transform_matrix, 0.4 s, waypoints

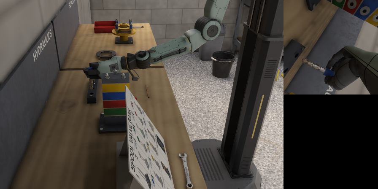R 740 49 166, 77 -60 -19, 61 79 0, 17, tips 19 37 148, 31 74 150, 8 73 149, -14 50 69. Base. Camera 600 1274 733, -8 -86 -50, -100 9 1
matrix: -0.155 0.614 0.774 0.740 0.116 0.789 -0.603 0.049 -0.981 -0.003 -0.194 0.166; gripper: 0.017; thumb: 0.019 0.037 0.148; index: 0.031 0.074 0.150; middle: 0.008 0.073 0.149; ring: -0.014 0.050 0.069
base: 0.000 0.000 0.000

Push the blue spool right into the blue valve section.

matrix: -0.152 0.621 0.769 0.739 0.116 0.783 -0.611 0.049 -0.982 -0.004 -0.191 0.167; gripper: 0.002; thumb: 0.022 0.061 0.140; index: 0.029 0.060 0.146; middle: 0.007 0.063 0.145; ring: -0.014 0.050 0.068
